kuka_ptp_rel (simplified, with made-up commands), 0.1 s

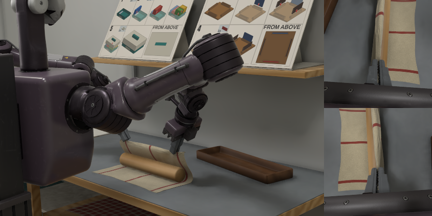R joints -23 117 24 130 -37 20 76, 433 -170 104, 24 49 -84, 96 -22 15, 2. L joints 120 45 -119 108 -43 31 59, 486 67 104, 1 -55 -84, -97 21 -15, 2. Torso joints 610. Base. Camera -882 -1075 521, 80 58 -18, 58 -81 -4

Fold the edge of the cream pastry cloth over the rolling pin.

R: PTP_REL {A1 1.08, A2 -1.89, A3 -1.58, A4 2.49, A5 -0.47, A6 -3.37, A7 -1.08}
R: GRIP(3.9)
L: PTP_REL {A1 -0.31, A2 2.18, A3 -0.33, A4 2.98, A5 0.78, A6 -2.98, A7 -0.60}
L: GRIP(4.4)
